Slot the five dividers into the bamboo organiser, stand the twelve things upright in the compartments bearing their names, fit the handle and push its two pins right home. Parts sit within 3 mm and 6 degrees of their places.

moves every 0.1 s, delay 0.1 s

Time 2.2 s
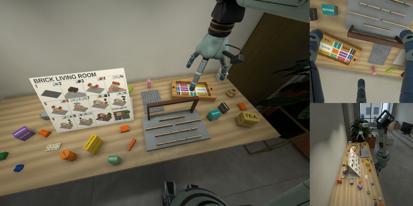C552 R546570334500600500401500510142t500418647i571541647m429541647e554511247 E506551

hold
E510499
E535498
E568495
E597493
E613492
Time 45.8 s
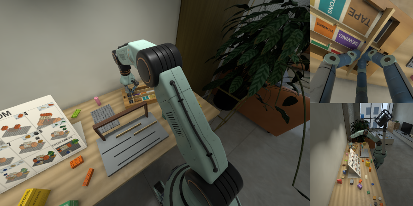C549 R459633386503600500406503466000t500490646i505504645m495504646e504543317 E466549

hold
hold
hold
R500505500
R500509499501500499500
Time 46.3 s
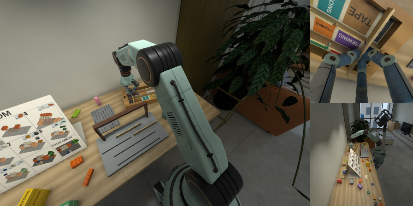C549 R459634386502600502406502466000t500490646i505504645m495504646e504543317 E466549

R500511499
R499510500
R500509500
R500506500
hold
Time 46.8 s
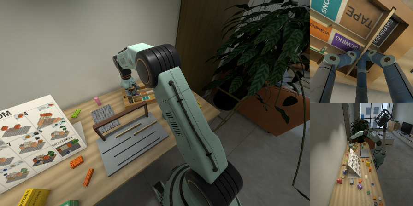C549 R459639386503600503406503466000t500490646i505504645m495504646e503544317 E466549

hold
R501502499t500518490i481487485m520488485
R501500499t500506497i493495496m507495496
Rt500499500i501500500m499500500
R500499499t500497500i503501500m498501500
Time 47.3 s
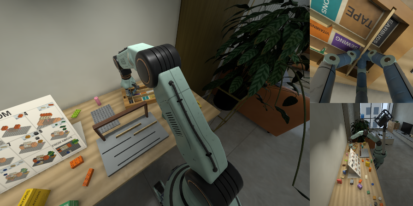C549 R459639386503600502406503466001t500489647i505505646m494505646e503544317 E466549

R500498499t500496499i505502499m497502499
R500497500t500492499i511505500m493504499
R500496500t500492499i513505501m493504500
R500496500t500496501i513505503m494503501
R500496500t500500501i511504503
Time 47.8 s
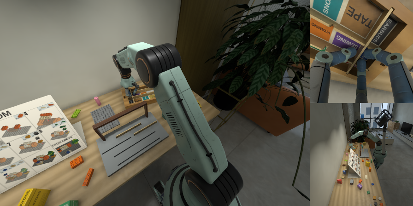C549 R459637386503600503406503466019t500480646i513508644m486509646e504544317 E466549

R500494499i510503503
R500486499t500501500i509503503
R501476498m499500500
R504465494i498499500
R507457488500502500500t500497500i497499499m497502500
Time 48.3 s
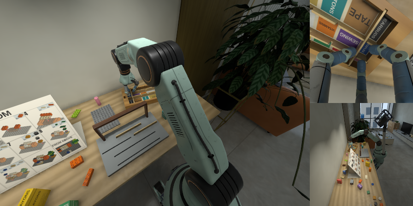C549 R459629385503600503406503466027t500481647i523512648m484509647e505541316 E466549

R512457477500510500500i497499499
R518464467500519500500
R523473459499524500500i499500500
R525482455499525500500
R525486453499524500500
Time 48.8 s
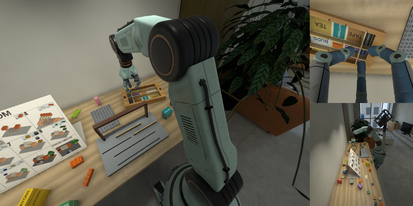C549 R468610369502600502400503494029t500478647i520511647m481511647e514526301 E466549

R525488453499523501500
R526488453499524501500
R526489453498524500500
R524494452498526500500
R520501452499527500500
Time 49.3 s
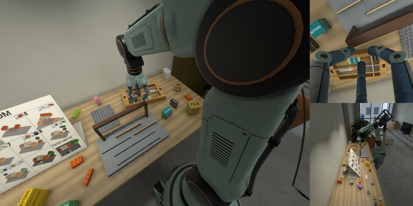C549 R482603343501600501408501539028t500478647i519511647m481511647e529513278 E466549

R512515455499529500500
R504530461499530501500
R497540472499526501500
R493544481500520500500
R494538490500511500500
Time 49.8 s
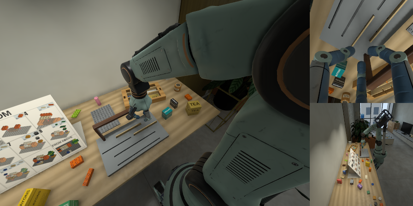C549 R486617322500600500439500579028t500478647i519511647m481511647e538510267 E466549

R497526497
R500514499
hold
R500500500
R500500500
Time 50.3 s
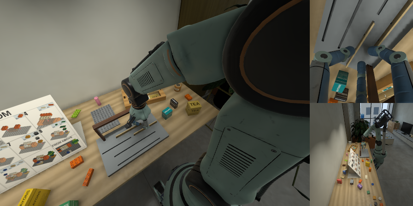C549 R485627320500600500444500583028t500478647i519511647m481511647e533511271 E466549

R500502500
R500509500
R500517501
R500520501
R500520500500501500500
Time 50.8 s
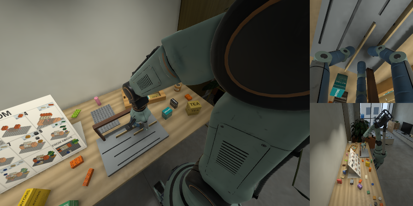C549 R485632321500600500444500583028t500478647i519511647m481511647e531512273 E466549

R500518500
R500515500
R500508500
hold
hold
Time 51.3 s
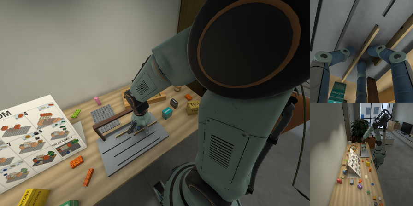C549 R485639321500600500445500583028t500478647i519511647m481511647e527513278 E466549

Rt500506500i495497500m504497500
hold
Rt500506500i495497500m504497500
Rt500506500i495497500m504497500
Rt500506500i495497500m504498500
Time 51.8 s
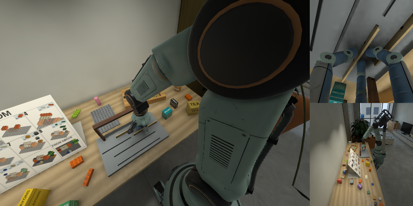C549 R485639320500600500445500583017t500484647i514508647m485508647e527513278 E466549

Rt500506500i495497500m505498500
Rt500506500i495497500m505498500
Rt500501499i499499499m505497499
Rm505496500
Rm505496500
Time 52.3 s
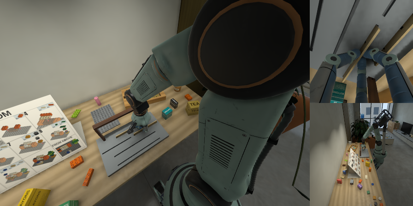C549 R485639320500600500445500583007t500489648i510506647m491506647e527513278 E466549

Rm505496499
Rt500510495i490494494m510493493
Rt500519490i479488486m519488484
Rt500525485i473484478m525484476
Ri475485480m524484478
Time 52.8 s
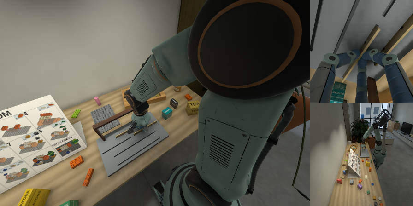C549 R485639320500600500445500583000t500490646i506504645m496504646e527513278 E466549

Rm524484478
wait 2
R500495500
R500490500
R500485500
R500481500
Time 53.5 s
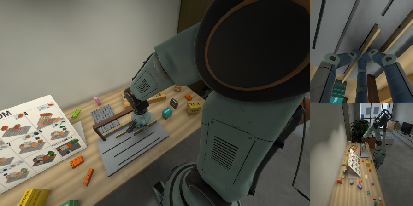C549 R485636320500600500445500583000t500490646i506504645m496504646e528513277 E466549

R500470500
R500460500
R500452500
R500449501
R500447506
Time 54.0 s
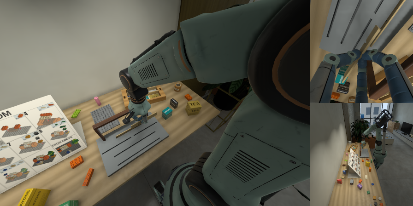C549 R485615321500600501445499583000t500490646i506504645m496504646e537510267 E466549

R501450513499501500500
R501459524499511500500
R501471534499522499500
R500485544498529498500
R500494551498532499500
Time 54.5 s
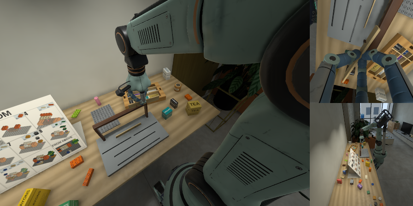C549 R485593333500600499464501593000t500490646i506504645m496504646e539510265 E466549

R501503554498533499500
R503510554499534499500
R502518552499534500500
R502524550499534500500
R502530547499534500500
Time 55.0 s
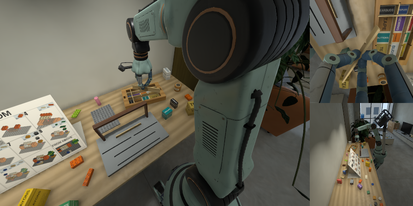C549 R486598361499600494527506596000t500490646i506504645m496504646e527516287 E466549

R501535544500533501500
R502537542500532501500
R502539542500533501500
R501539540500532501500
R501536537500530501500
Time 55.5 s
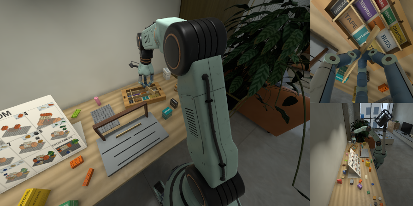C549 R487616384494600494578509562000t500490646i506504645m496504646e521528308 E466549

R501529530500524501500
R501521521501517501500
R501511511501509501500
R500504503
hold
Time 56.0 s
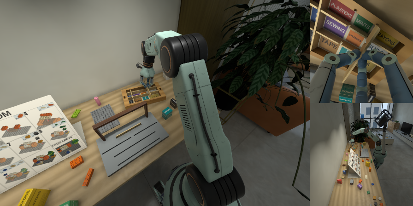C549 R487628396491599496594510534000t500490646i506504645m496504646e520538320 E466549

hold
R500505500500500496500
R500509500500501493500
R499509500500501495500
R500506500500500497500
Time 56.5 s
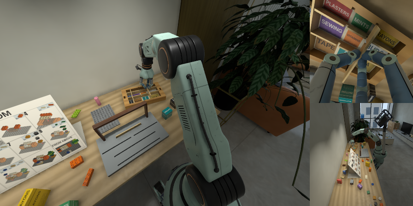C549 R487630396497600496594505533000t500490646i506504645m496504646e518539321 E466549

R501505500
R500504500
R499503501
hold
R500502501502500501500
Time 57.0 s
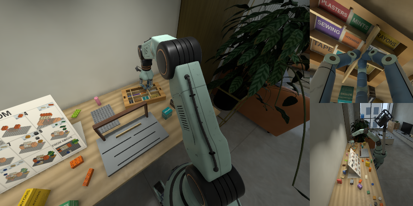C549 R487633396498600496594503533000t500490646i506504645m496504646e517541322 E466549

R500503500503500501500
R500502499
hold
hold
R500505500
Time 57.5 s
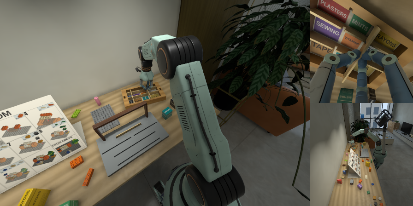C549 R487634396498600499594503533000t500490646i506504645m496504646e518540321 E466549

R500509500499501500500
R500510500
R501510500499500500500
R501508500
R500506500
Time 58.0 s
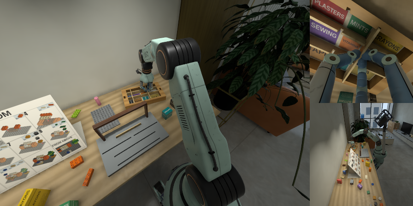C549 R487638396498600497594503533000t500490646i506504645m496504646e517542323 E466549

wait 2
R500503500499500500500t500522486
hold
R500502500t500517490i481488486m519487484
Rt500506497i493496496m507495496
R500501500t500499500i501501500m499501500
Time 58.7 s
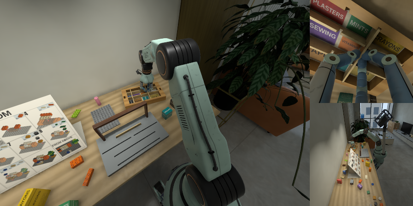C549 R487639397497600497595503533000t500490646i506504644m496504646e517542323 E466549

R500500500t500497500i503502500m498502500
R500499500t500496500i505502500m496502500
R500498500t500492499i510505501m491504500
R500497500t500493500i512505502m490504501
R500497500t500496500i513505503m490504501
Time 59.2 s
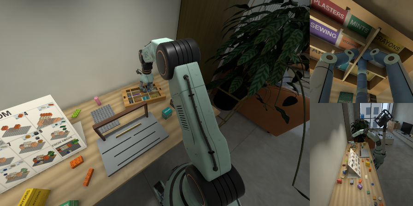C549 R487638396498600497594503533009t500484646i509507644m492507646e517542323 E466549

R500497501i512504503m490503501
R500497501t500501500i511504503m491502501
R500495501i510503503m492502502
R500487500i510503503
R500476499
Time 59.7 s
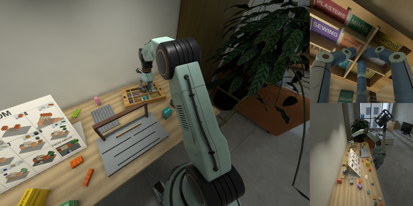C549 R487636396498600497594503533023t500481646i516511645m484510645e517541323 E466549

R501465494i498499500m502499500
R502457488500498500500t500501500i494497499m505498500
R502456477501489498500i493497499
R503462466502479496500i497499499m502500499
R504471457503473495500t500504498i494497497m506497497
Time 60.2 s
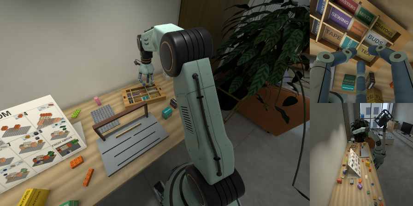C549 R488617391499600498592502539024t500482646i520511647m483510647e520532313 E466549

R505478451503471495500t500500501i497499500m501500500
R506481448503470495500t500499501
R506483447503471496500t500498501
R506484447504471497500
R506485447505471497500
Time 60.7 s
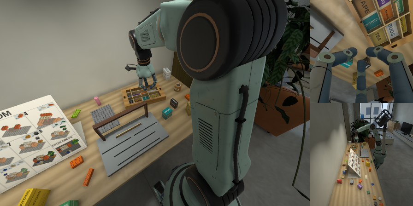C549 R491604365506600507559491580020t500482647i516509647m485509647e527516287 E466549

R504487447505470498500
R499490448505469498500
R491497451505468499500
R483504454505467500500
R474512459505467501500
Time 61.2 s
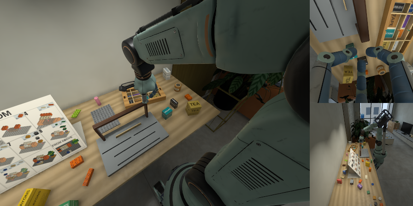C549 R491598337501598521505479598020t500482647i516509647m484509647e543509260 E466549

R468519466505469502500
R465528472505469503500
R468535478504472503500
R477542485502483502500
R486546492
